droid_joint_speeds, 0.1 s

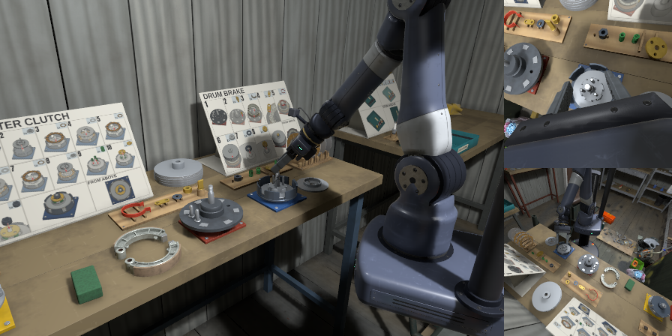R joints 31 20 122 83 24 69, 449 -129 108, 66 7 -75, 10 -100 -1, 60. Torso joints 499. Base. Camera 118 814 517, 37 -84 -39, -91 -41 1

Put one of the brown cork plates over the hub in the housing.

[-0.02, -0.11, -0.29, -1.40, -0.01, 1.23, 0.67, 0.000, 0.000, 0.000, 0.00]
